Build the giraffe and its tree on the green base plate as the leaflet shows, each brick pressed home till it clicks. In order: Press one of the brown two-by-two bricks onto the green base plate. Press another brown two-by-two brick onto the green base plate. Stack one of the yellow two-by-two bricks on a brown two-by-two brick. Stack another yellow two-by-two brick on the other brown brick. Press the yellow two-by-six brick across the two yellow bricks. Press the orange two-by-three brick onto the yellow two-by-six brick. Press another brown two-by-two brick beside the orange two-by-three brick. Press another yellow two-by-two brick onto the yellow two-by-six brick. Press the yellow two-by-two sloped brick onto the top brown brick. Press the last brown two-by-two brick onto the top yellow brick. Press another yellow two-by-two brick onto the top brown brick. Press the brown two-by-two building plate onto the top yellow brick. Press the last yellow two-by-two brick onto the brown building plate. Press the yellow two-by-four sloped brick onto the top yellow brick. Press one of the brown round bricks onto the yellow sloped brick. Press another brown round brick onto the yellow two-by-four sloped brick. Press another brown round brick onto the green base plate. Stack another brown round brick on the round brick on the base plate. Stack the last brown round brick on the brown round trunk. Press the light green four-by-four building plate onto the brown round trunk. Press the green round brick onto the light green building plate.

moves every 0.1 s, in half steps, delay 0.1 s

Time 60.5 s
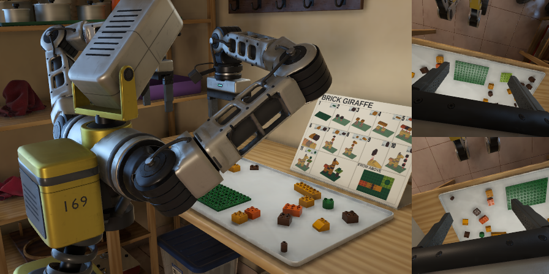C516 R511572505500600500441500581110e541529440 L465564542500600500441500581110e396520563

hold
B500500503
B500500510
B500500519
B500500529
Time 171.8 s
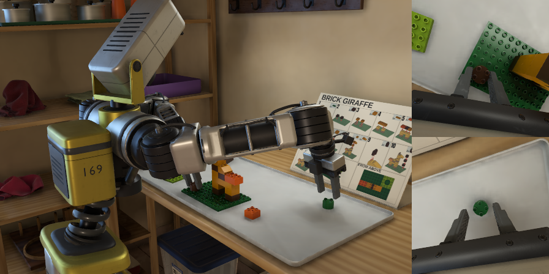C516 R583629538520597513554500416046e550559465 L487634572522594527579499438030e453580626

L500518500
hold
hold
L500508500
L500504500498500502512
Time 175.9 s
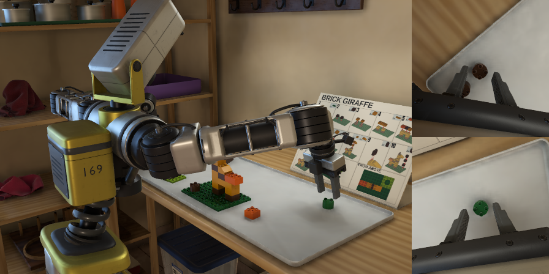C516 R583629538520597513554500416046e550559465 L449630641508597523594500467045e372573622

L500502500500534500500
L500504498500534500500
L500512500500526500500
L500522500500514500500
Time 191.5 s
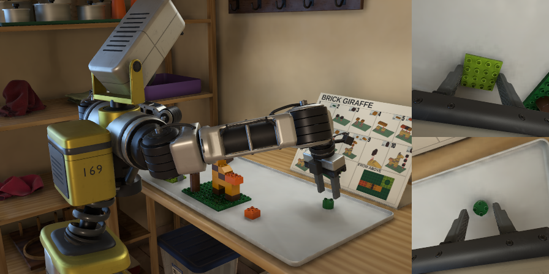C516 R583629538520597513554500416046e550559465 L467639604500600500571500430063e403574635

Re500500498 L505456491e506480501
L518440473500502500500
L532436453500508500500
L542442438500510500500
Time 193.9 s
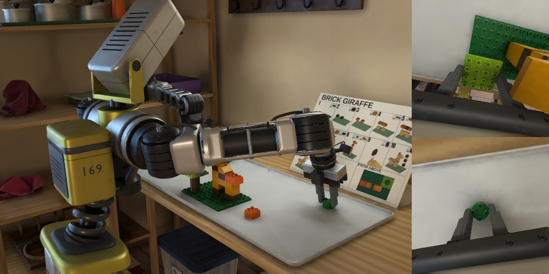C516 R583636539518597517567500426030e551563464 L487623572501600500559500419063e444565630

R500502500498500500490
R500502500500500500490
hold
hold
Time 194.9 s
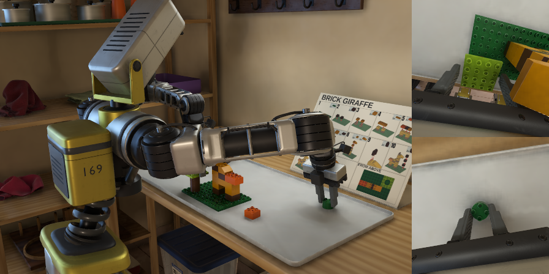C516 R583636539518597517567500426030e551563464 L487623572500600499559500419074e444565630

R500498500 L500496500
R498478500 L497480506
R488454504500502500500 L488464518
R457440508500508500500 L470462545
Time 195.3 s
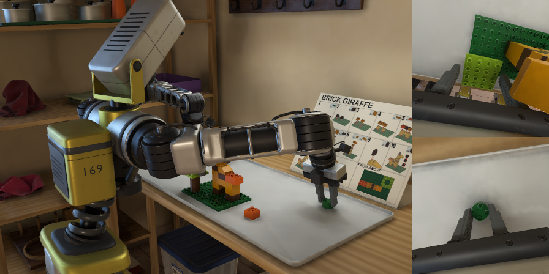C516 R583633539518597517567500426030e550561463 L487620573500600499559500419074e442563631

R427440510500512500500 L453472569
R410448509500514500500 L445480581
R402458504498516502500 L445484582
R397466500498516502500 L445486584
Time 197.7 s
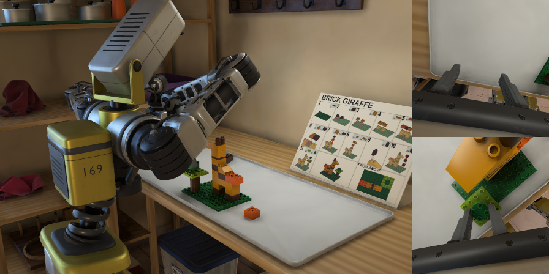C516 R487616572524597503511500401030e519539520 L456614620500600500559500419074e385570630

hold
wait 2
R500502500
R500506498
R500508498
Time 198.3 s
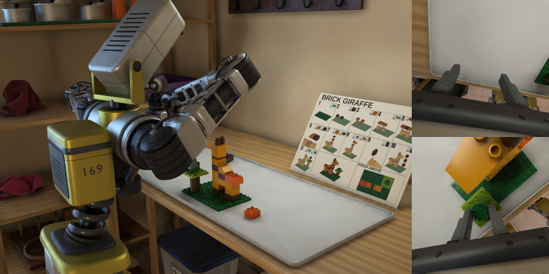C516 R487617572524597503511500401030e519539520 L456614620500600500559500419074e385570630

R500510500
R500514500
R500518500
R500518500
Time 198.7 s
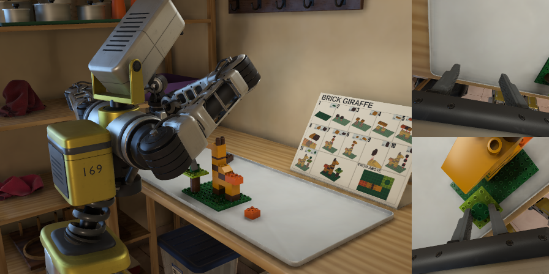C516 R487619572525597503511500401030e519540521 L456614620500600500559500419074e385570630

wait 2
R500508500
R500502500498500500512
hold
R500496500
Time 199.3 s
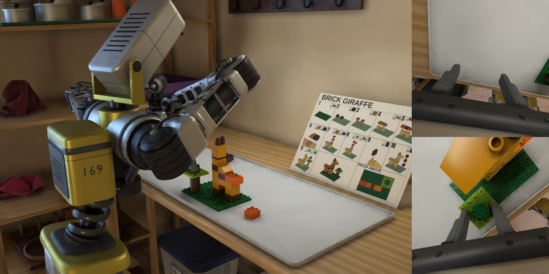C516 R487619572525597502511499401042e519540521 L456614620500600500559500419074e385571630

R503476494502500500500
R510456484
R528456456501500504500
R547464429499500508500
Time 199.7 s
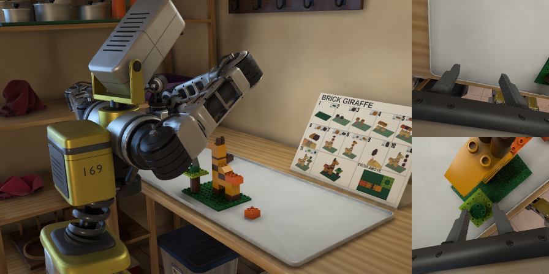C516 R490612567524597503511500401042e523536515 L456614620500600500559500419074e385570630

R556476413497500510500
R556484409497500510500
R558490409497500510500
R558492409497500510500
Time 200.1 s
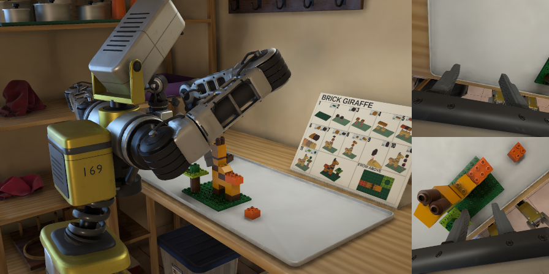C516 R503607546515599503511501401042e537535492 L456614620500600500559500419074e385570630

R558496407497500510500
R558498407497500508500e529520377
R558502407497502508500e519526374
R556502409497500510500e508536374
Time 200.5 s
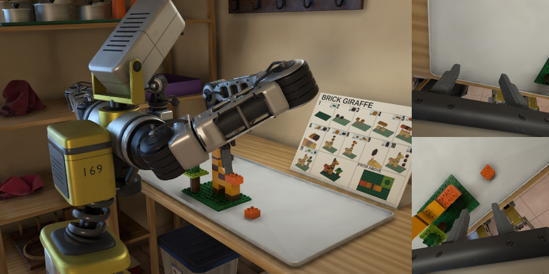C516 R514607528509600502511501401042e544540464 L456614620500600500559500419074e385570630

R553506416497500510500e498542385
R546508427497500508500
R531516449497500506500
R518522471497500506500
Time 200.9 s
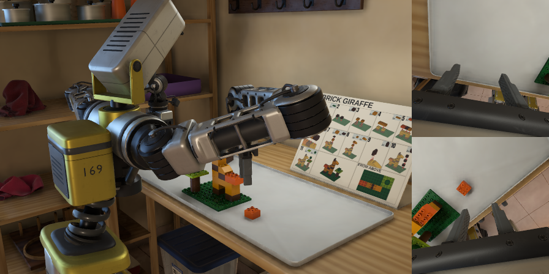C516 R523609512501600501511501401042e543549443 L456614620500600500559500419074e385570630

R509514489
hold
R500500500
hold
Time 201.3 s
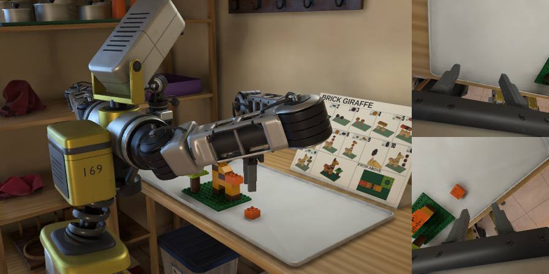C516 R524611511500600500511500401042e542551441 L456614620500600500559500419074e385570630

hold
hold
hold
hold
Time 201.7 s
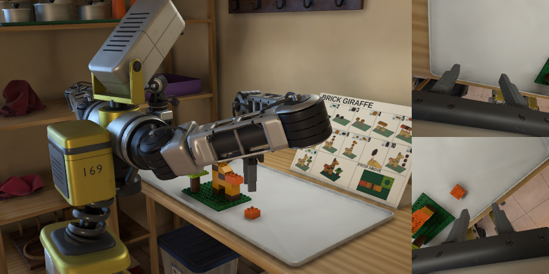C516 R524611511500600500511500401042e543551441 L456614620500600500559500419074e385570630

hold
hold
hold
hold
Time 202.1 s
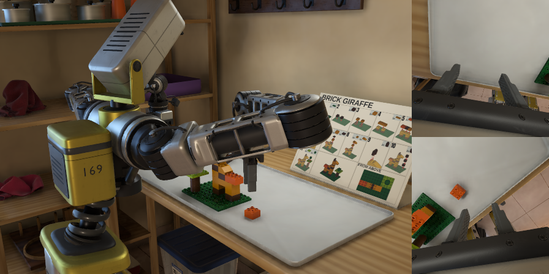C516 R524611511500600500511500401042e543551441 L456614620500600500559500419074e385570630

done
